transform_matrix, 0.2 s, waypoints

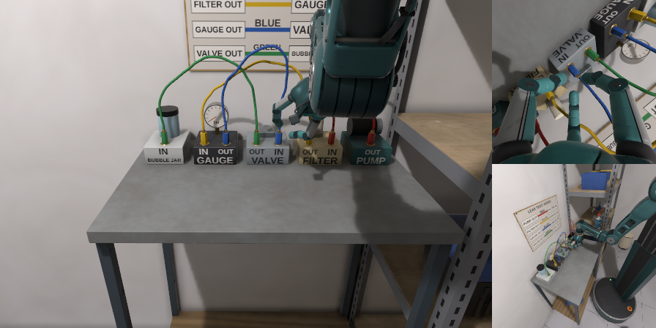R 440 -332 115, 65 -14 -75, 73 -17 66, 29, tips 0 -22 153, 20 11 152, -19 11 152. Base. Camera -38 253 384, 66 -61 -45, -68 -73 0
matrix: 0.223 0.731 0.645 0.440 0.975 -0.171 -0.143 -0.332 0.006 0.661 -0.750 0.115; gripper: 0.029; thumb: 0.000 -0.022 0.153; index: 0.020 0.011 0.152; middle: -0.019 0.011 0.152
base: 0.000 0.000 0.000

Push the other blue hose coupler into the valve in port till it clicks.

matrix: 0.223 0.653 0.724 0.410 0.975 -0.154 -0.162 -0.306 0.005 0.742 -0.670 0.131; gripper: 0.047; thumb: 0.000 -0.034 0.153; index: 0.029 0.017 0.152; middle: -0.030 0.017 0.152
